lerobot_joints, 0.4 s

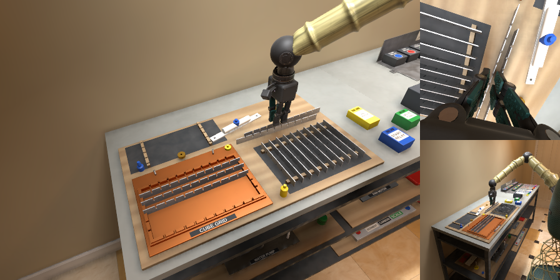R joints 139 46 21 108 -63 -56 -34, 701 -390 943, 1 0 -100, 92 -38 1, 13. Torso joints 619. Base. Camera 340 217 1490, 57 -47 -68, -69 -71 -9
{"j1.pos": 139.1, "j2.pos": 46.2, "j3.pos": 21.4, "j4.pos": 107.5, "j5.pos": -63.5, "j6.pos": -56.4, "j7.pos": -34.3, "grip.pos": 12, "t1.pos": 619.0, "forward.pos": 0.0, "left.pos": 0.0, "turn_left.pos": 0.0}

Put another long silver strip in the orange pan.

{"j1.pos": 142.2, "j2.pos": 52.8, "j3.pos": 17.0, "j4.pos": 104.5, "j5.pos": -65.7, "j6.pos": -59.2, "j7.pos": -41.8, "grip.pos": 12, "t1.pos": 619.4, "forward.pos": 0.1, "left.pos": 0.0, "turn_left.pos": 0.0}
